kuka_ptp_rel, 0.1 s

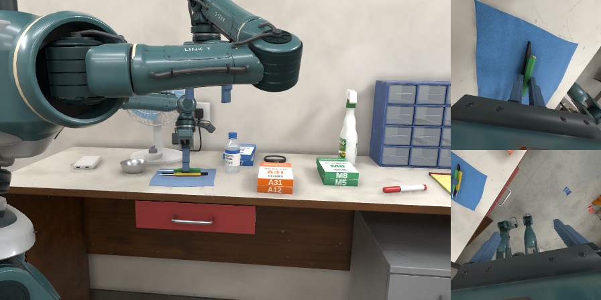R joints 92 43 -63 114 -76 115 -105, 380 -172 395, 0 0 -100, 0 -100 0, 110. L joints 73 17 -80 49 92 -87 -14, 559 116 133, -21 -23 -95, -66 -68 31, 13. Torso joints 374. Base. Camera -247 -827 469, 71 67 -22, 69 -72 1

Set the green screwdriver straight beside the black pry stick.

L: PTP_REL {A1 -0.03, A2 -0.04, A3 -0.01, A4 -0.06, A5 -0.01, A6 0.03, A7 -0.03}
L: GRIP(9.2)
